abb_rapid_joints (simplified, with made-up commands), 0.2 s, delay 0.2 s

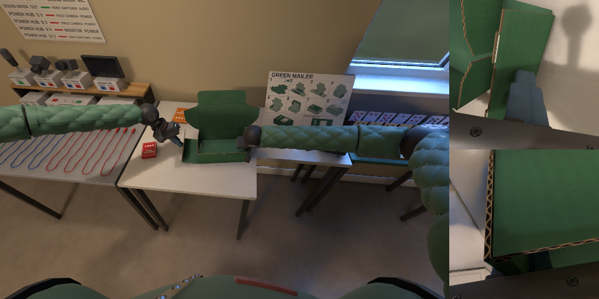R joints 66 39 -97 106 34 -66 79, 761 -109 25, 49 2 -87, -5 100 -1, 9. L joints 78 52 -105 101 98 -46 44, 738 212 70, 2 -46 -89, -5 88 -46, 0. Torso joints 759. Base. Head 0 50. Camera 140 3 753, 64 0 -77, 0 -100 0
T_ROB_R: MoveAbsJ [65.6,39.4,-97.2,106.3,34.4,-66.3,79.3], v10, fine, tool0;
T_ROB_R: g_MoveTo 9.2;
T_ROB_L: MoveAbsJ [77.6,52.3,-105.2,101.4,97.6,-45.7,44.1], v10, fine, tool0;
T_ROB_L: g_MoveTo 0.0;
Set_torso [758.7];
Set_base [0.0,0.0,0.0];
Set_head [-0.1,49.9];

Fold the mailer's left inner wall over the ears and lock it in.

T_ROB_R: MoveAbsJ [65.2,39.3,-97.3,106.1,33.3,-65.8,79.7], v20, fine, tool0;
T_ROB_R: g_MoveTo 7.0;
T_ROB_L: MoveAbsJ [83.3,46.7,-107.8,103.7,90.6,-52.2,57.4], v150, fine, tool0;
T_ROB_L: g_MoveTo 35.0;
